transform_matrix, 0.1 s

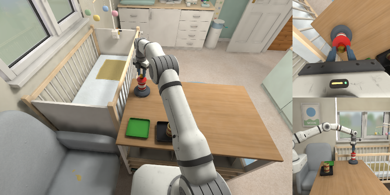R 750 247 176, -1 1 -100, -52 -85 0, 33. Base. Head 4 49. Camera 2 156 787, 66 5 -75, 8 -100 0
matrix: 0.853 -0.522 -0.007 0.750 -0.522 -0.853 0.005 0.247 -0.009 -0.001 -1.000 0.176; gripper: 0.033
base: 0.000 0.000 0.000
head: 0.078 0.850

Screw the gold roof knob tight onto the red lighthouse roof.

matrix: 0.999 -0.043 -0.009 0.750 -0.043 -0.999 0.000 0.247 -0.009 0.001 -1.000 0.176
